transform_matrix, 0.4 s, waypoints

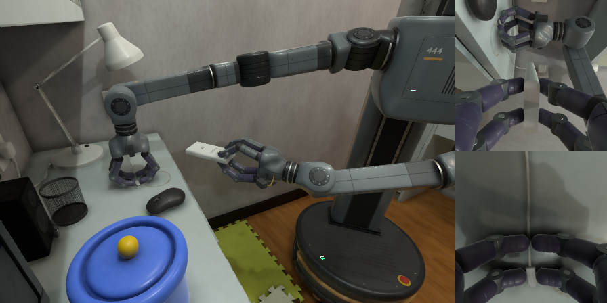R 511 -848 756, 1 0 -100, -71 70 -1, 2, tips 22 -11 156, 22 10 155, -22 14 156, -22 -15 156. L 431 -567 867, -13 -99 0, 0 0 100, 10, tips 22 14 175, 22 -15 175, -22 -15 175, -22 14 175. Camera 1003 -376 1218, -83 -27 -49, -32 95 2
right matrix: -0.702 -0.712 0.008 0.511 -0.713 0.702 -0.002 -0.848 -0.004 -0.008 -1.000 0.756; gripper: 0.002; thumb: 0.022 -0.011 0.156; index: 0.022 0.010 0.155; middle: -0.022 0.014 0.156; ring: -0.022 -0.015 0.156
left matrix: 0.992 0.001 -0.128 0.431 -0.128 -0.005 -0.992 -0.567 -0.001 1.000 -0.004 0.867; gripper: 0.010; thumb: 0.022 0.014 0.175; index: 0.022 -0.015 0.175; middle: -0.022 -0.015 0.175; ring: -0.022 0.014 0.175

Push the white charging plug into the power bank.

right matrix: -0.702 -0.712 0.006 0.512 -0.712 0.702 -0.003 -0.848 -0.002 -0.006 -1.000 0.754; gripper: 0.000; thumb: 0.022 -0.006 0.155; index: 0.022 0.005 0.156; middle: -0.022 0.015 0.156; ring: -0.022 -0.016 0.156
left matrix: 0.992 0.001 -0.128 0.431 -0.128 -0.001 -0.992 -0.567 -0.001 1.000 -0.001 0.867; gripper: 0.000; thumb: 0.022 -0.015 0.159; index: 0.022 0.027 0.149; middle: -0.022 0.026 0.150; ring: -0.022 -0.026 0.151
